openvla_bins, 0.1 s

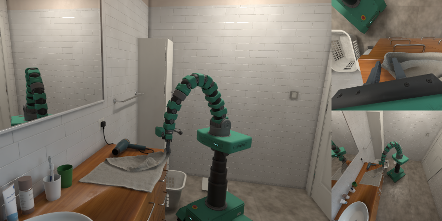R 14 278 1543, -6 98 18, 3 18 -98, 32. Camera 799, 3 -98 -20

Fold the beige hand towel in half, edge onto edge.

128 124 127 128 128 128 75
